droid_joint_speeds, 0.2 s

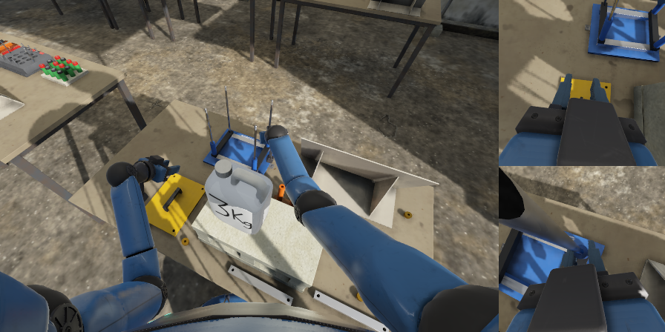R joints -12 40 45 -7 -45 11, 787 -84 90, 65 5 -76, 8 -100 0, 25. L joints 21 7 105 30 -78 -47, 590 292 148, 64 -28 -71, -46 -89 -7, 38. Torso joints 634. Base. Head 0 54. Camera 103 0 830, 58 0 -81, 0 -100 0

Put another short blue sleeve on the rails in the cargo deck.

[0.00, 0.00, 0.00, 0.00, 0.00, 0.00, 0.60, 0.00, 0.00, 0.00, 0.00, 0.00, 0.00, 0.60, 0.000, 0.000, 0.000, 0.00, 0.00, 0.00]
